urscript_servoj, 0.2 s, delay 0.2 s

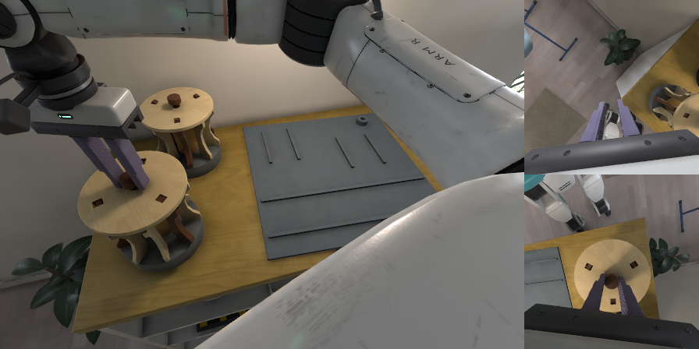R joints 100 6 -90 75 99 -94 -72, 478 14 207, -1 -2 -100, 62 78 -2, 30. L joints 101 60 -83 105 100 -105 -100, 430 300 249, -1 0 -100, 54 -84 0, 28. Torso joints 378. Base. Head -32 50. Camera 135 -41 533, 54 -34 -77, -53 -85 0
servoj([1.7411, 0.1075, -1.5742, 1.3121, 1.7346, -1.6471, -1.2593]) # right
rq_move(195) # right
servoj([1.7669, 1.0426, -1.4475, 1.8351, 1.7537, -1.8283, -1.7522]) # left
rq_move(200) # left
set_torso([0.378])
set_base([0.000, 0.000, 0.0000])
set_head([-0.5619, 0.8740])

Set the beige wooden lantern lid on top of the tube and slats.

servoj([1.7234, 0.1105, -1.5785, 1.3131, 1.7268, -1.6357, -1.2616]) # right
rq_move(255) # right
servoj([1.7669, 1.0432, -1.4473, 1.8360, 1.7538, -1.8282, -1.7520]) # left
set_base([0.000, 0.000, -0.0004])
